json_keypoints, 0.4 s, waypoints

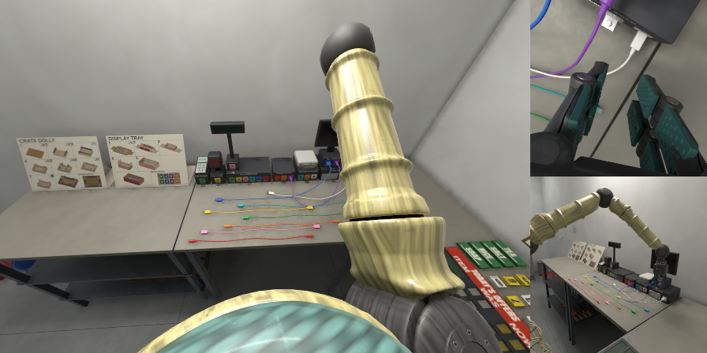R 576 -799 158, 6 -2 -100, -22 -98 0, 33. Base. Head -27 42. Camera 124 -39 763, 66 -34 -67, -46 -89 0
{"arm": {"points": [569.5, -797.3, 277.8, 582.1, -773.3, 157.9, 570.3, -825.3, 158.1]}, "base": [0.0, 0.0, 0.000], "head": [-0.473, 0.731]}

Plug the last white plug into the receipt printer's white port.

{"arm": {"points": [602.2, -710.8, 283.8, 608.1, -679.9, 164.0, 609.0, -741.5, 164.0]}, "base": [-0.1, 0.0, 0.000]}
